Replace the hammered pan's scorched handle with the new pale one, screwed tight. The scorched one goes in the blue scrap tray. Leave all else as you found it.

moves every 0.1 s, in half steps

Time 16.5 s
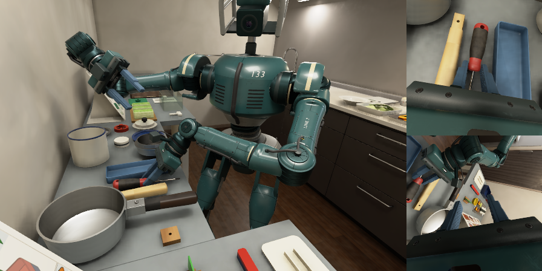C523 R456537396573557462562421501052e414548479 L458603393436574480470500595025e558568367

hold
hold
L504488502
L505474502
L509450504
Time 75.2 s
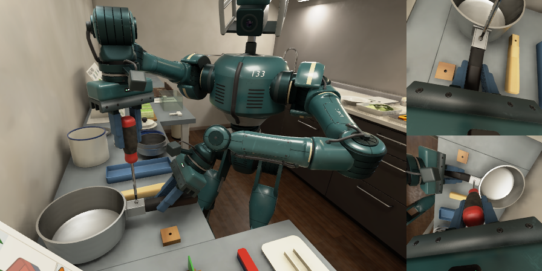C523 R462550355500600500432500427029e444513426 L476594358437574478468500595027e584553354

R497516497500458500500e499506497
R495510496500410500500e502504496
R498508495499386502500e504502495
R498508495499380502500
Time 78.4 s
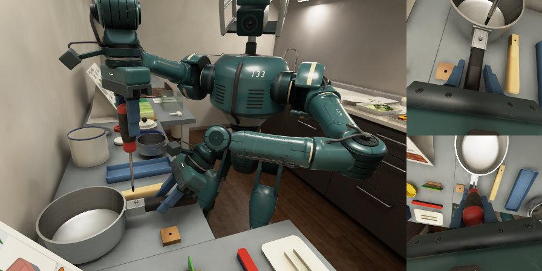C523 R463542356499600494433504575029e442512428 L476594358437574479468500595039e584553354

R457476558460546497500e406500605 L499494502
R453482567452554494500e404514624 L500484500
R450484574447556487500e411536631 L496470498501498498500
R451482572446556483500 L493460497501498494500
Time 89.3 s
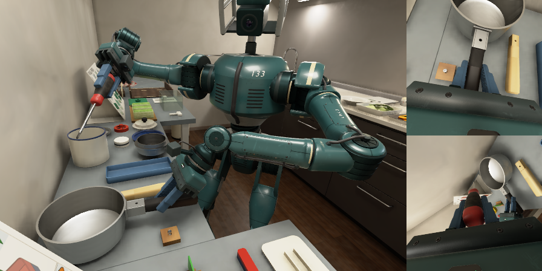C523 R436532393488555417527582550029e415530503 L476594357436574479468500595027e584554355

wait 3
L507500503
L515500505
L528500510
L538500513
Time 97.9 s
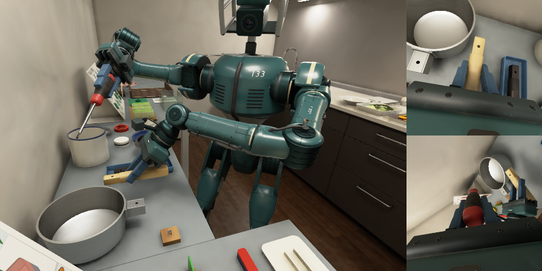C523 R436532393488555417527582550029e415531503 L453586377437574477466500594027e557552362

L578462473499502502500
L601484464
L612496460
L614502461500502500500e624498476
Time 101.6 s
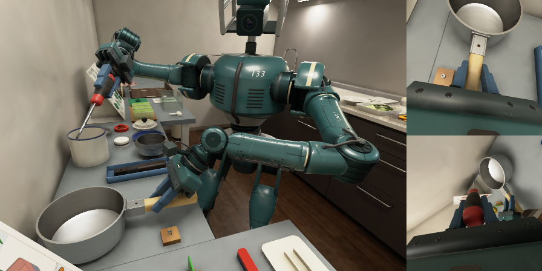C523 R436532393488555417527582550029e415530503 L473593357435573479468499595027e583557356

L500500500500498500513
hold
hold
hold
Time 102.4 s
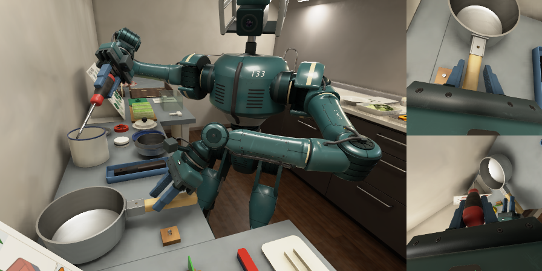C523 R436532393488555417527582550029e415531503 L473590357435573478467499595040e583555355

L515458487502500490500
L523468467505500478500
L533486451509500469481
L532506447511502465500
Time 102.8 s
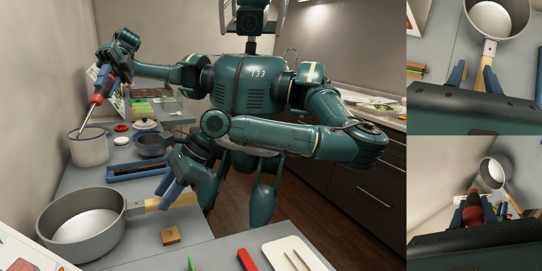C523 R436532393488555417527582550029e415531503 L479585349449584482468500595035e582547353

L529522454509502469500
L520542470507500479500
L508554486
L504548495502500496500
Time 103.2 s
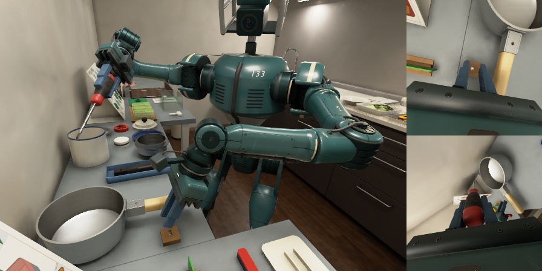C523 R436532393488555417527582550029e415531503 L482594344460591487468500595021e580547354

L501530498
L500514500
hold
hold
hold
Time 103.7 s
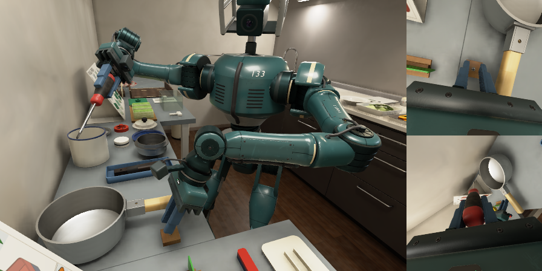C523 R436532393488555417527582550029e415531503 L483597344460591487468500595021e580549354

L500504500
L499510502
L501518503
L501520503
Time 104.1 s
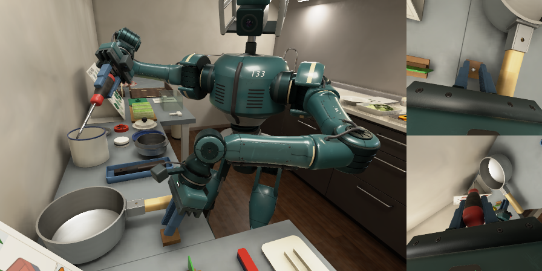C523 R436532393488555417527582550029e415531503 L483599344460591487468500595021e580550354

L501518503
L499512502
L500506500
L500502500
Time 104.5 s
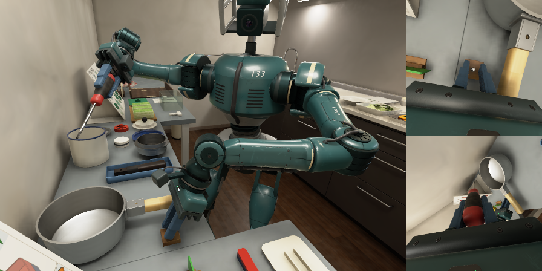C523 R436532393488555417527582550029e415531503 L483601344460591487468500595021e580551355

hold
L500500500500500500479
hold
hold
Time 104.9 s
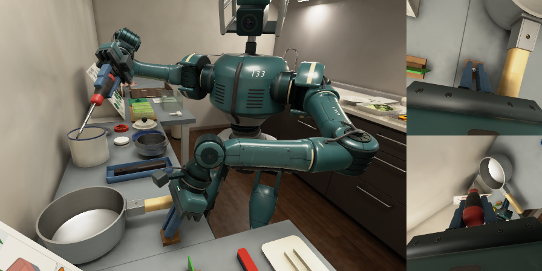C523 R436532393488555417527582550029e415531503 L483601344460591487468500595008e580551355

hold
hold
hold
L500496500
L500490500
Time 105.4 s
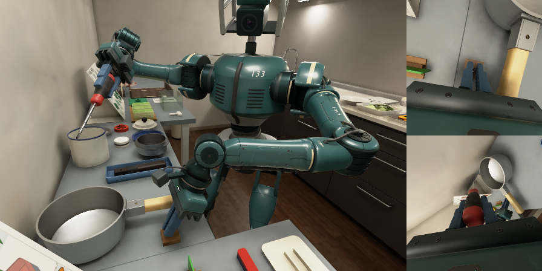C523 R436532393488555417527582550029e415531503 L483601344460591487468500595008e580551355

L500478500
L500464500
L500448500
L499434502
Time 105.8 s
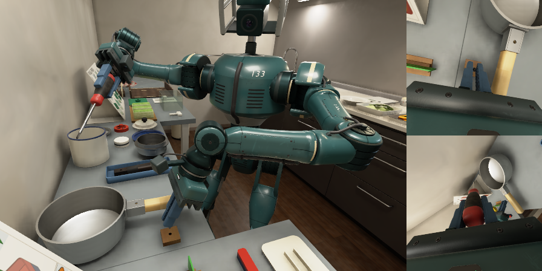C523 R436532393488555417527582550029e415531503 L483592344460591487468500595008e580548354

L493434506
L484442512
L469464521
L455484533
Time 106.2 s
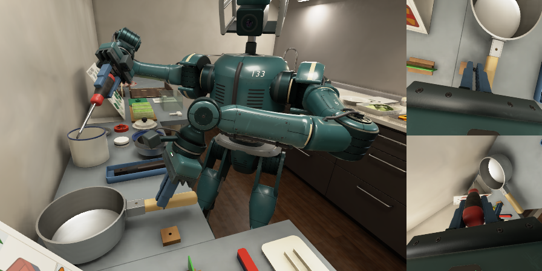C523 R436532393488555417527582550029e415531503 L478582347460591487468500595008e576542354

L446498537
L447500536
L462502527
L477502518
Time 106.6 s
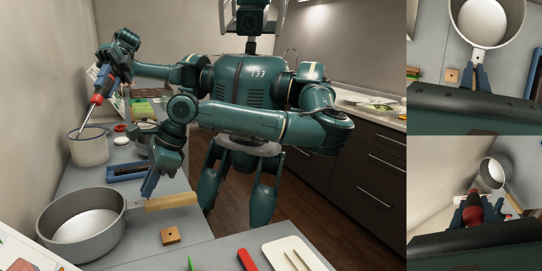C523 R436532393488555417527582550029e415531503 L469582354460591487468500595008e565541357

L488500508
L497500503
L500500500
hold
hold
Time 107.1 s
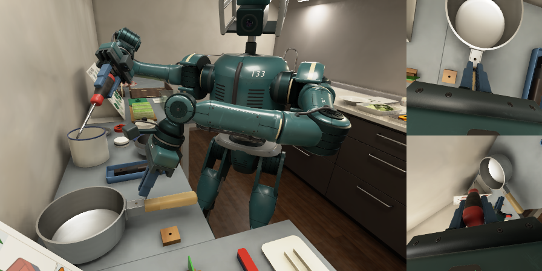C523 R436532393488555417527582550029e415531503 L468582355460591487468500595008e564541357

L495500498
L486502496499500502500
L476502494
L475506493497500501500
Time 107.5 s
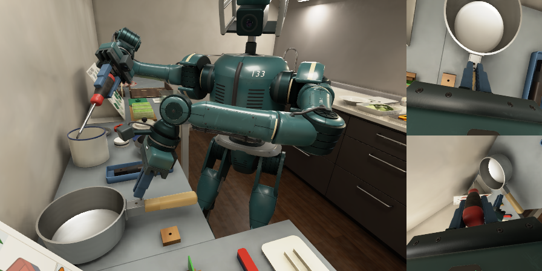C523 R436532393488555417527582550029e415531503 L465583354459590487468500595008e562541358

L483506495
L492506499499500502500
hold
hold
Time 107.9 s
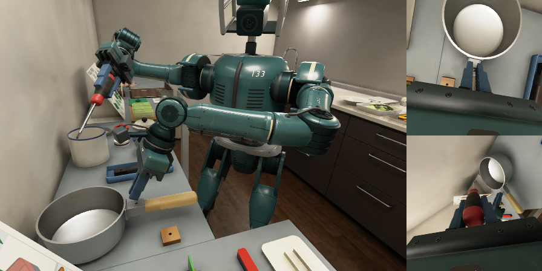C523 R436532393488555417527582550029e415531503 L462584353459590486468500595008e560542359

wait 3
L500502500
L500506500
L500510500
L500510500
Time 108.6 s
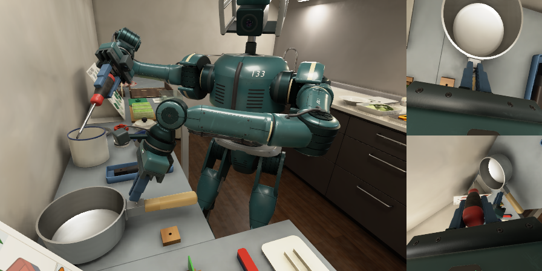C523 R436532393488555417527582550029e415531503 L462585353459590486468500595008e560543359

L500510500
L500510500
L500510500
L500510500
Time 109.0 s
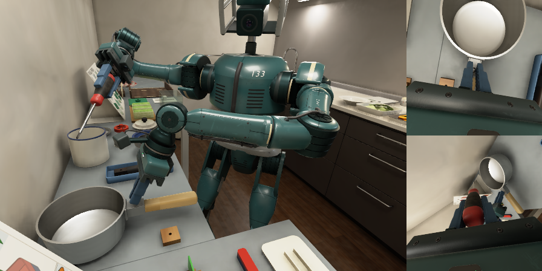C523 R436532393488555417527582550029e415531503 L462587353459590486468500595008e560544359

hold
L500502500
L500500500
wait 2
L500500500500500500513
hold
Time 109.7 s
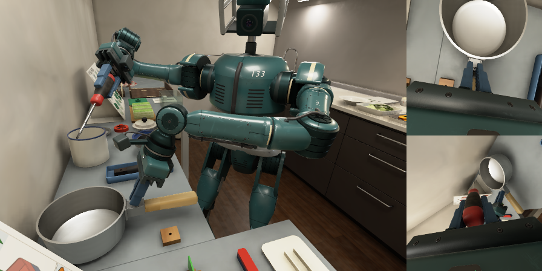C523 R436532393488555417527582550029e415531503 L462588353459590486468500595010e560544359

hold
hold
R504500495503498503500 L500496500
R507502488509492509500 L502490501
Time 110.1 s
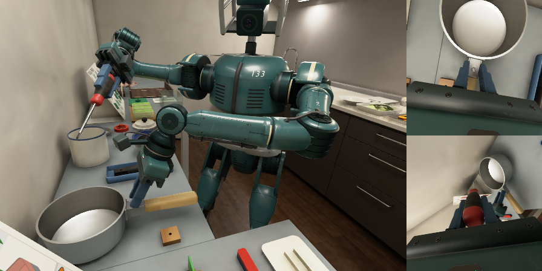C523 R436532393488555417526582551029e415530502 L462588353459590486468500595021e560544359

R518504473521484518500 L510486502499500506525
R529508458534472528500 L525484507496500514500
R540508445543462536500 L543488512492500523500
R541508442547454538500e509456371 L555494518489500530500
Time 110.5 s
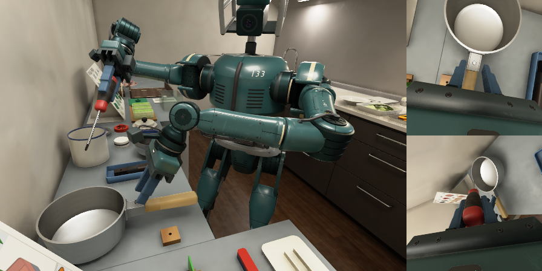C523 R441533385490570430500571571029e414526484 L467584355450585483468500595038e569545356

R541508442546450534500e522452376 L563498521490500533500e607526482
R541506442546448529500e533454381 L565500522490500533500e607530490
R541506442545444527500e543460383 L554498522492502529500e589528498
R544508441544442524500e555466386 L537500516495502522500
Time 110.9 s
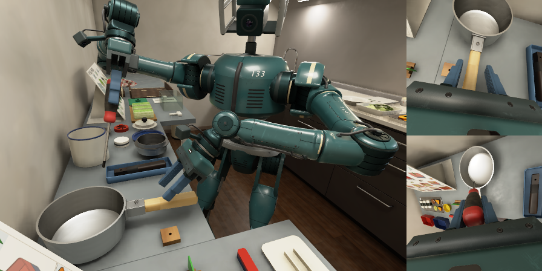C523 R450535373495589456456538582029e420516457 L480584359432570477468500595046e590551354

R541506442543440517500 L520498509497500512500
R540506445541438512500
R538506444541438507500
R537510451535444505500
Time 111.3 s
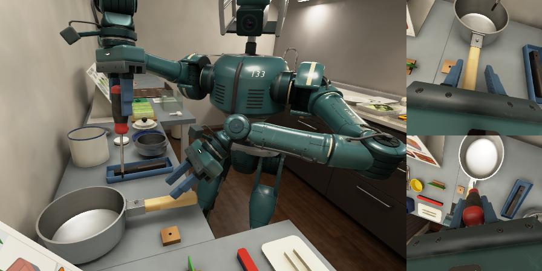C523 R459536361499599485421509561029e436511435 L483584360428566476468500595046e594553354

R531520459528454501500
R518536473517472501500
R506542485509486500500 L500500500
R500532496
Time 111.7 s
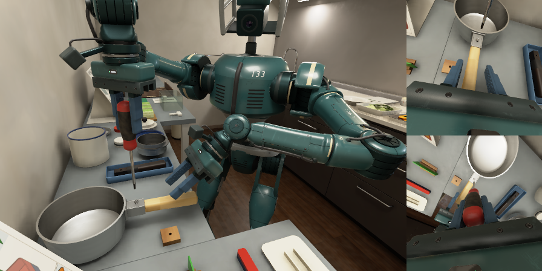C523 R464542355500600500409500542029e447513424 L483584360429566476468500595046e594553354

R500518500
hold
R500502500
hold
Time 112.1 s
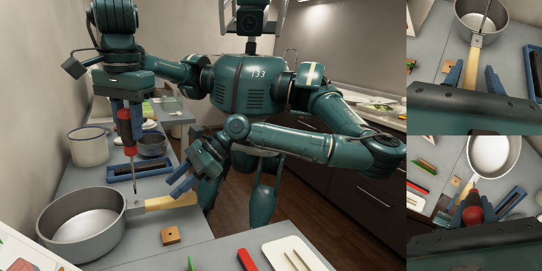C523 R464545354501600500409501541029e446514424 L483584360429566476468500595046e594553354

hold
R499502502 L496508498502500496500
R499504502 L491516496503500493500
R499510502 L482526492504502486500
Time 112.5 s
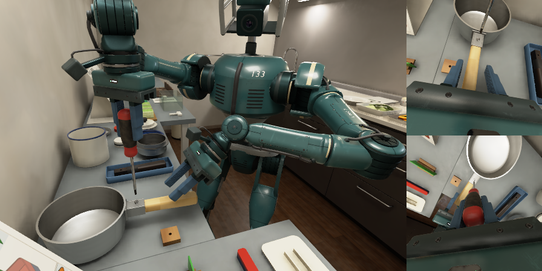C523 R463546355501600500409501541029e446515424 L482586359430568477468500595046e593553354

R499514502 L476534489505502485500
R499514502e495500502 L476534489503500488500
R500510500 L479528493501500492500
L485520495
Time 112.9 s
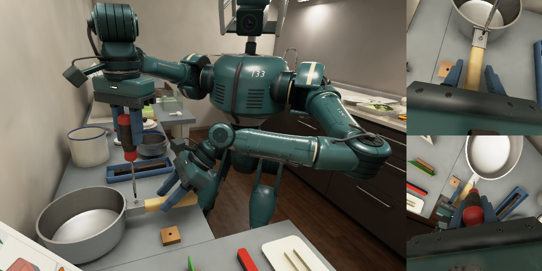C523 R463549355501600500409501542029e445515425 L477592358436574479469500595046e586553354

L491512496
hold
hold
L499500502500500500460
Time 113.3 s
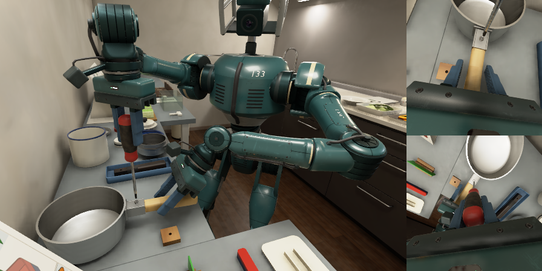C523 R463549355501600500409501542029e445515425 L476594357437575479469500595046e584554355

L500500500500500500460
L500500500500500500460
hold
hold
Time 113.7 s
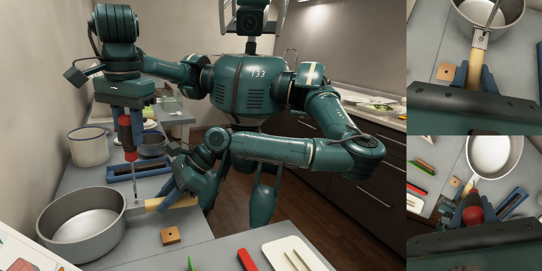C523 R463549355501600500409501541029e445515425 L476594357437575479469500595027e584554355

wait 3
R500504500
R500510500
R500516500
R500518500
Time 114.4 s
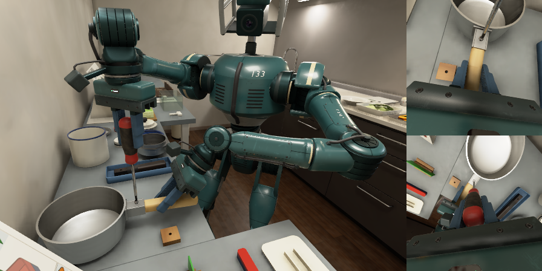C523 R463551355501600500409501541029e444517425 L476594357437575479469500595027e584554355

R500516500500520500500
R501516498502558501500
R499512497502584501500
R500510496502594501500
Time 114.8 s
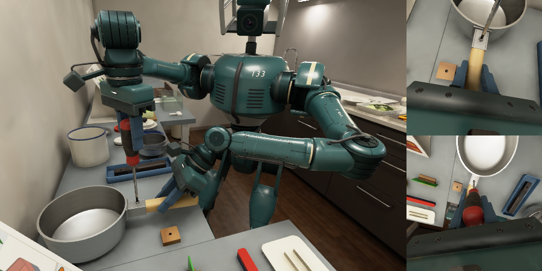C523 R464551355501600499429501570029e444517424 L476594357437575479469500595027e584554355

R498510495502596501500
R498510495502598501500
R498510495502598501500
R498510495502596501500
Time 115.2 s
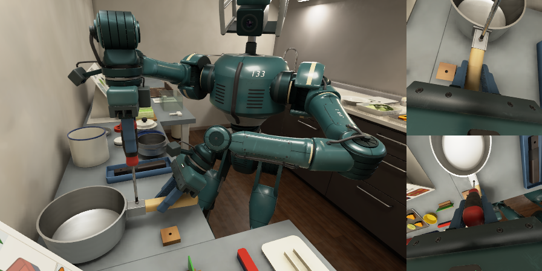C523 R464551354501600499490501599029e445518424 L476594357437575479469500595027e584554355

R497510497502596501500
R495510496502598501500
R495510496502596501500
R496510494504596502500
